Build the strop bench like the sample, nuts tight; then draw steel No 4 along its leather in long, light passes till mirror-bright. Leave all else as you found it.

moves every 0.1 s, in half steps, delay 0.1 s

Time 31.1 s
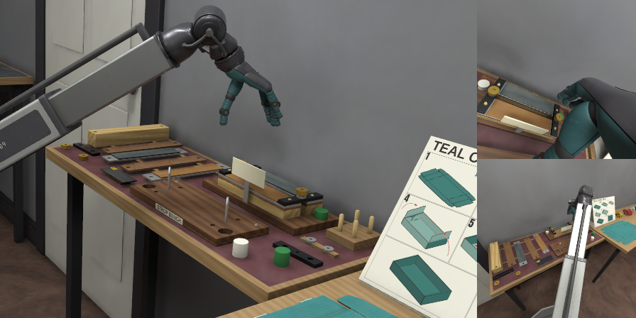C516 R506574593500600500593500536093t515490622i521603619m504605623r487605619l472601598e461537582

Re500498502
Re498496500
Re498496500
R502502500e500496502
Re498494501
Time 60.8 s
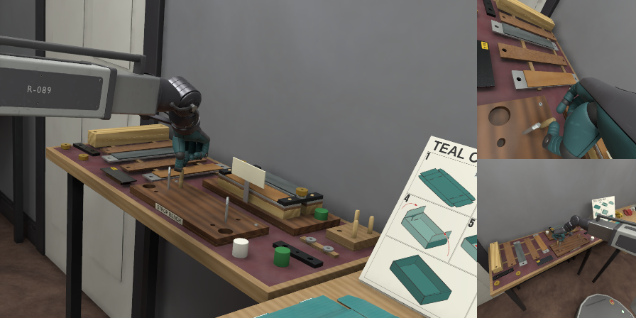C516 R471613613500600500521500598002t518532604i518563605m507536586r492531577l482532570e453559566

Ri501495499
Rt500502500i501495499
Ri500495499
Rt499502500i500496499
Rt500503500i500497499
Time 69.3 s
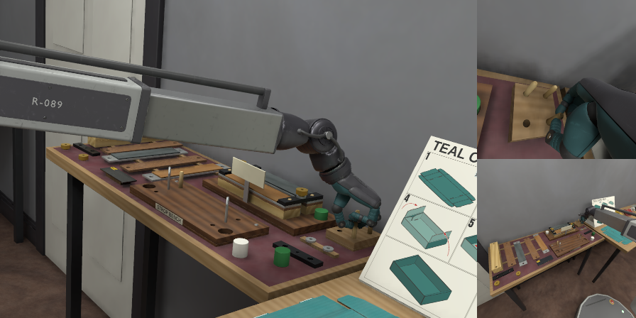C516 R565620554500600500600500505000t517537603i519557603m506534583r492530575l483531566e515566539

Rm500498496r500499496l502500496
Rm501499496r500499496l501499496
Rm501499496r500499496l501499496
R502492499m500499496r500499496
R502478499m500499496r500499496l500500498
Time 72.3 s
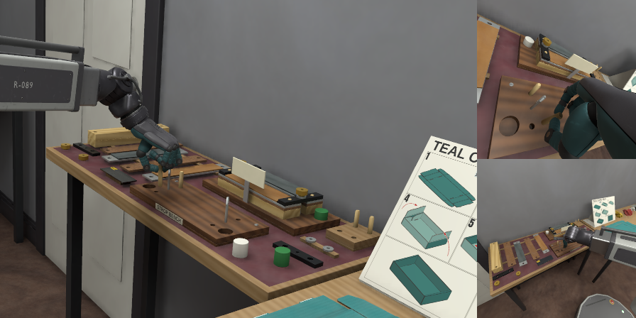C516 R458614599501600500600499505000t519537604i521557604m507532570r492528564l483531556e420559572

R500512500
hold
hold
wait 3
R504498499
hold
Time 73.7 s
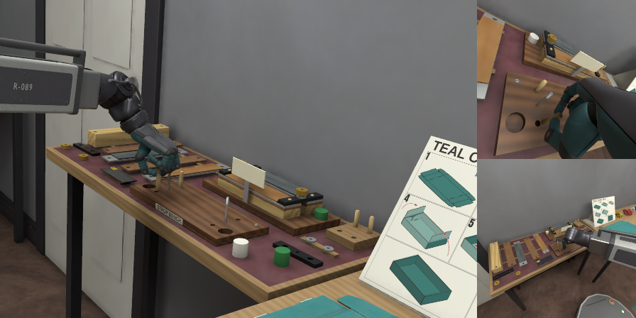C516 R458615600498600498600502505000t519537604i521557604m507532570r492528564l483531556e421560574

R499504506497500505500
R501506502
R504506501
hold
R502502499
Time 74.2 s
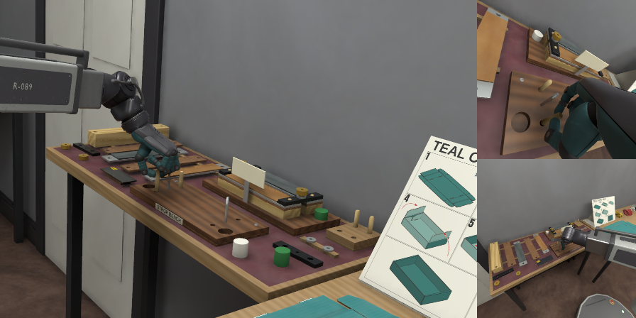C516 R457616601496600496600505505000t519537604i521557604m507532570r492528564l483531556e422561576

hold
R502502499
R502504499
hold
R502502499
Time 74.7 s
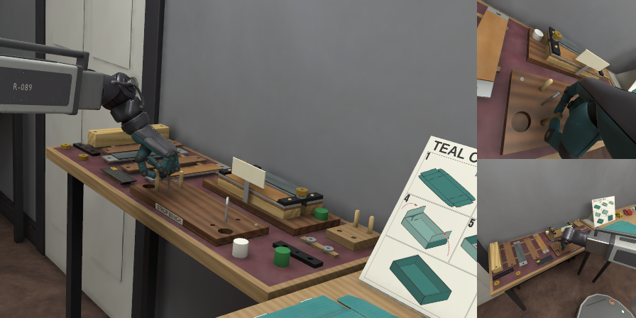C516 R457617601496600496600505505000t519537604i521557604m507532570r492528564l483531556e421561576

R502500499
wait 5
Rt500509495i500491494
R506502500i500490493
R506504500
R498506500t501510495
R494504499i498490493
R502504499t502510495
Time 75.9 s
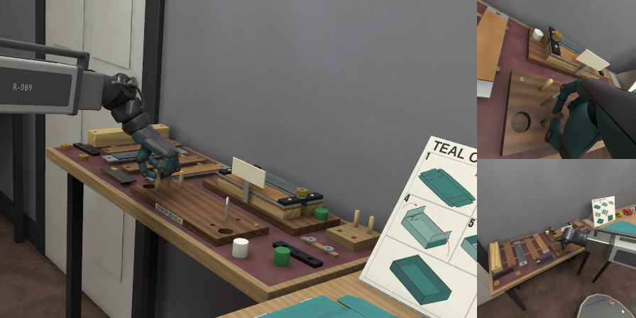C516 R457618601496600496600505505000t518538603i524555603m507532570r492528564l483531556e421562576

R511504499
R502504499
R496504499
R502504500t503510494i500491495
R510504501
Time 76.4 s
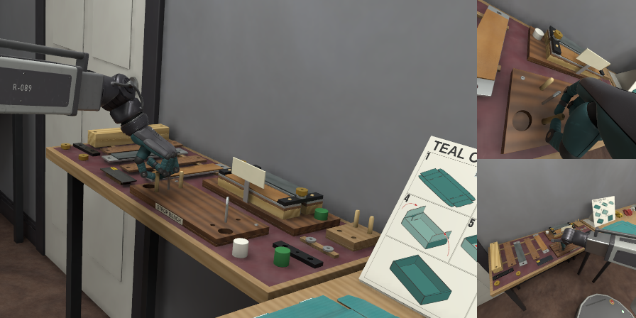C516 R457618601496600496600505505000t518537604i521556602m507532570r492528564l483531556e421562576

R502504499
R494504499
R500504498
R508504500
R506504500
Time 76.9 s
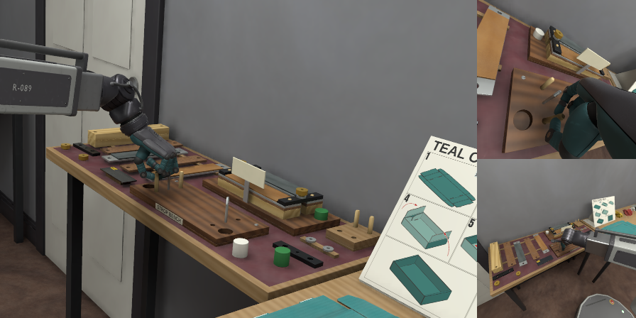C516 R457618601496600496600505505000t519537604i521556603m507532570r492528564l483531556e422562576

R502506499
hold
hold
R502504500t502509495i500492495
R502502500t501504498i500497498r500500499
Rt500499500i499500500r500499500
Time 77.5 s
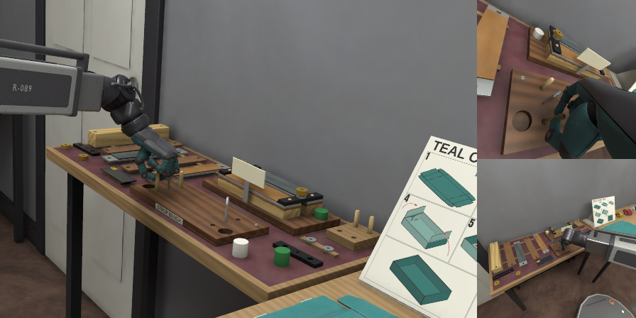C516 R457618601496600496600505505000t519537604i522556603m507532570r492528564l483531556e422562576

R502500499i500501500r499500500
R500498498t500499500r500501500
R500494498t500499500i500501501r500501500
R502490499t500498500i500502500
R502488499t500494499i500507501m500500503r500500502l500500502
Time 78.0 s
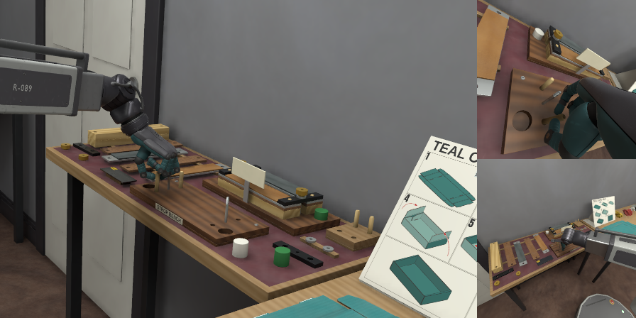C516 R457617601496600496600505505000t519536604i521558604m507532570r492529565l483531556e421561576

R502488499t499495500i498506501m500502508r500501507l500500505
R502488499t499498500m500501511r500501505l500501510
R502488499m499502511l500501506
R502488499i498500500m499502508r499501507l500501505
R502488499m500502506r499501507l500501504
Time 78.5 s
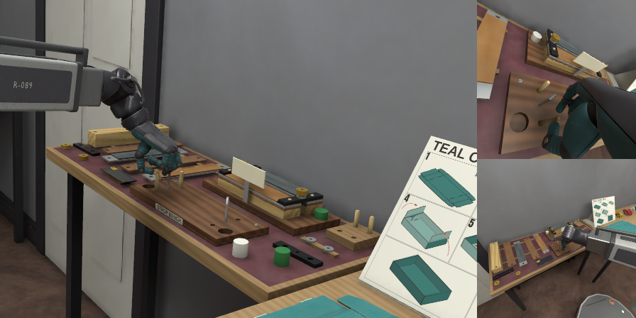C516 R457614601496600496600505505002t518532604i519564604m506534582r492530571l482531564e421558575

Rr499500504l500501504
Rm500501502r500501502l500501505
Rr500501501
Rt500504500i501496500
Rt500505500
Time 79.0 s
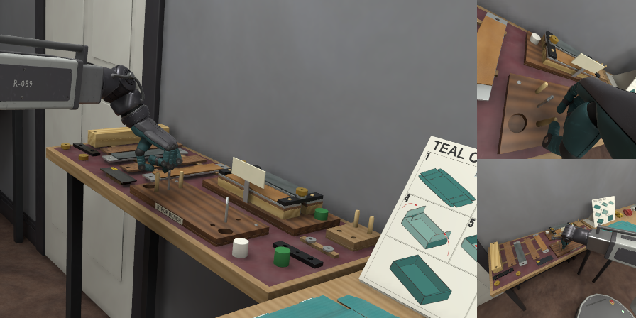C516 R457613601496600496600505505002t518532604i518563604m506536586r491531578l482532570e421558575

Ri501496499
R502498499i500495499
Ri500495499
Rt499502500i500496499
Rt500503500i501496499
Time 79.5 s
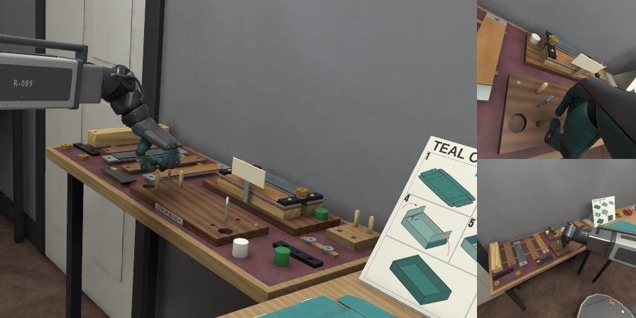C516 R457613601496600496600505505000t518537604i519556603m506536587r491531578l482532570e421558575

Rt500503500
Rt500503500
Rt500503500
R502502500t500503500
R502506500
R502508499t500503499
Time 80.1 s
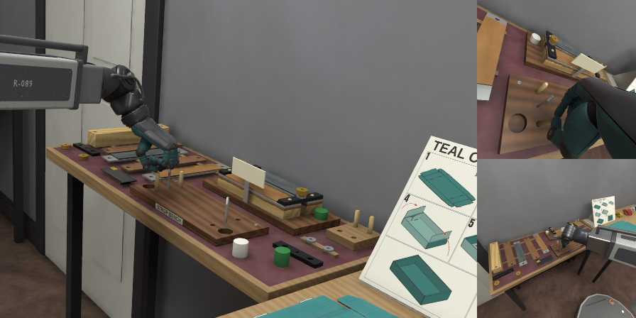C516 R457613601496600496600505505000t517542604i520554603m506536587r491531578l482532570e421558575

R502510499t500498500
R504512499t500500499i500496498m500500499r500499498l500500499
R502514500t501504497i501493496m500498496r500499496l501499497
R501516502t502508495i502491494m500498496l501499496
R501518502t502508496m500498496r500499496l502499496
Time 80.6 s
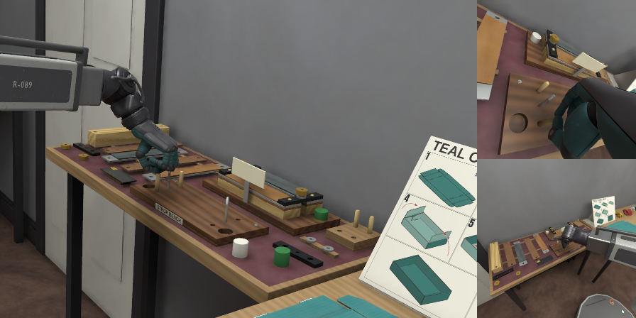C516 R457615601496600496600504505000t517542601i520552601m506535583r491531576l482531567e421559576

R501518502t502508497m500498496r500499496l502500496
R501520502m500498496r500499496l501500496
R502522500m500499496r500499496l501499496
R500524498m500499496r500499496l500499496
R502500500m500499496r500499496l500500496
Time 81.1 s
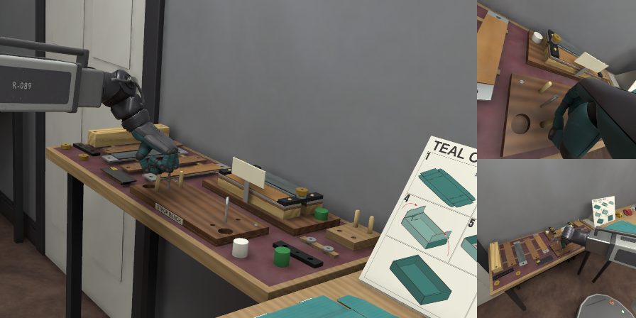C516 R457616602496600497600504505000t517542599i520552599m506533578r492529571l484530561e422560576

R502498500i501493497m500499496r500499496
Rm500499496r500499496
Ri501493496r500500496l500500499
Rm500500497
Rr500500497
R501506496t502507497m500501498r500500497l501500499
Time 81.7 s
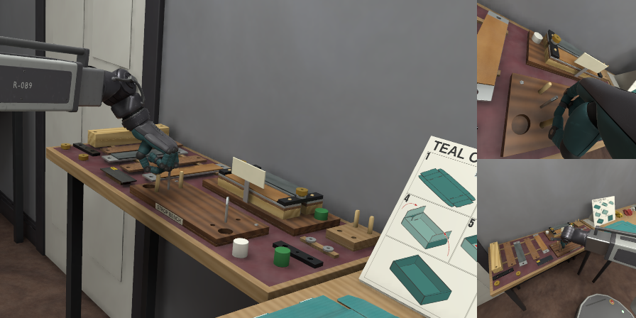C516 R457615602496600496600505505000t517542601i521551601m507531572r492528566l483531557e422560576

R501512496t501501500i500498499m501500496r500500496l501500497
R500516498t501498501i500501500m500501498r500501498l501500500
R502520499t501499502m500501503r500501501l500500504
R502522499t501504500i500497498m500501506r500501503l500500506
R500524498t502507499i501493497m500500504r500501501l500500504
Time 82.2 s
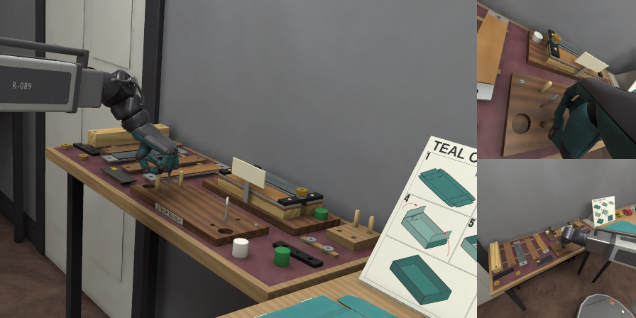C516 R457616602496600497600504505000t517542599i521552599m507533572r492529566l483531558e422560576

R499526498m500500499r500500498l501500501
R501526496l501500499
Ri501493499m500500497r499500496
R502526499t502507501
R500528498
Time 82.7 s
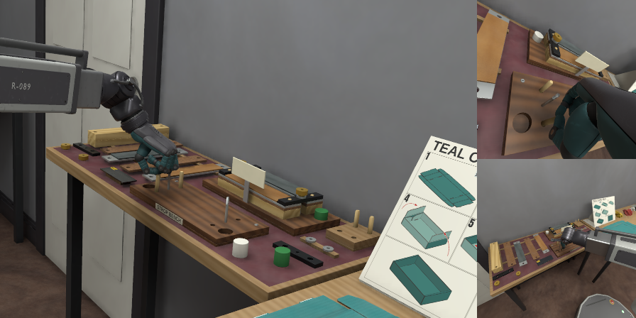C516 R457616602496600497600504505000t516543598i521551598m507533571r492529565l483531557e421561576

Rr500500498
hold
Rm500500499
Rl500501500
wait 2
R503506497
R503484497
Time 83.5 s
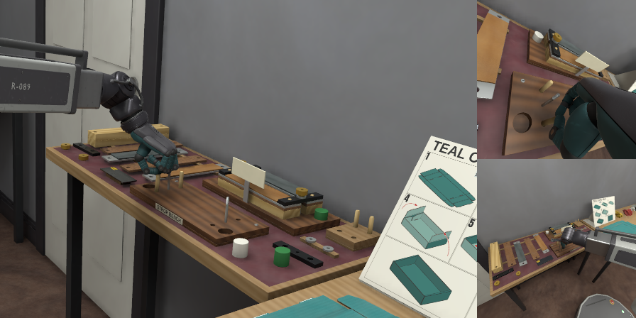C516 R457616602496600496600504505000t516542599i520551599m507533570r492529564l482531556e421561576

R507466496i501493497
R512452493l501499501
R530448487500502500500t502503499i500497497m500500503r500500503l501499504
R551452480500504500500t501495503i499506501m500501511r499501507l500500509
R574464469500504500500t501489504i498513503m500502510r499502512l499501509
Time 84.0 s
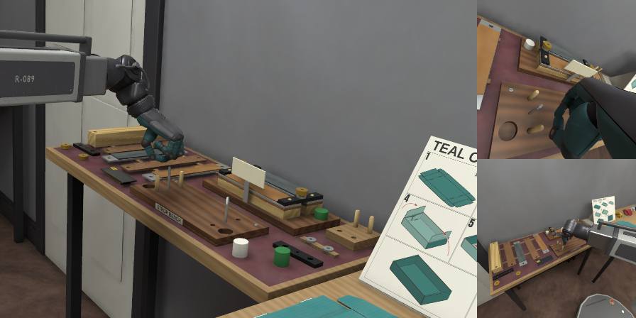C516 R463605599496600496600505504000t516542602i520553602m507532573r492529568l483530560e426551574

R587478458500504498500t501489501l499502510
R591494449500506498500t501491500m499501503r500501506
R592504445502506499500m499501503r500501503l500501505
R592512445500504498500i500501500l501501502
R593514450501504496500m500501503
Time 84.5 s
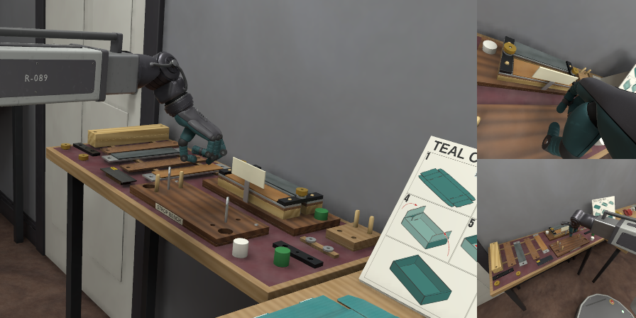C516 R487603587496600497600504500005t518530604i518565605m506535582r491531578l482532570e446550565

R594514454501506496500m500501503
R597514459m500501503
R600514466500504498500m500501503
R602514472500506498500
R602512479501506496500
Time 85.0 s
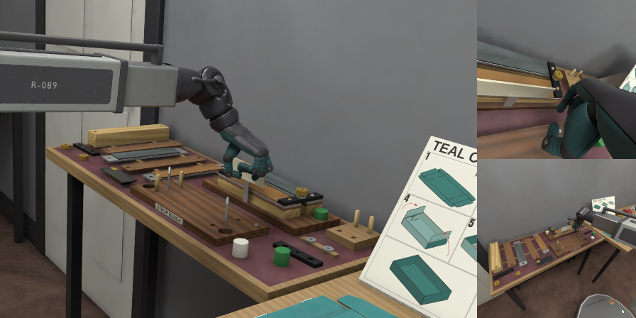C516 R513606577497600498600503495006t518530604i518565605m506536586r491532578l482533570e468553559

R604512481501504496500
R605512486500504498500
R604512487500504498500
R604510487
R604510487501504496500
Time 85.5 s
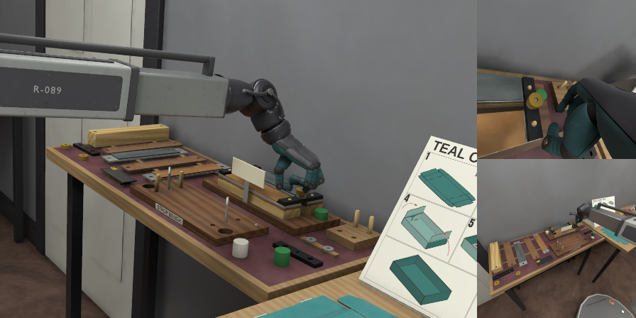C516 R541609573498600499600502492006t518530604i518565605m506536586r491532578l482533570e493556558

R600512486
R592512486500504498500
R580510485500504498500
R566506486
R547504487500502498500
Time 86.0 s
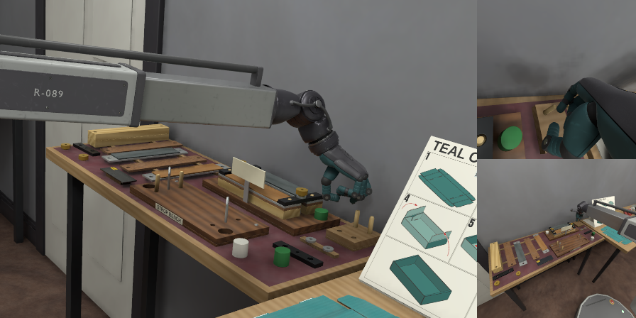C516 R564612569499600499599501488006t518530604i518565605m506536586r491532578l482533570e515559557

R534504490
R518502494
hold
hold
hold
hold
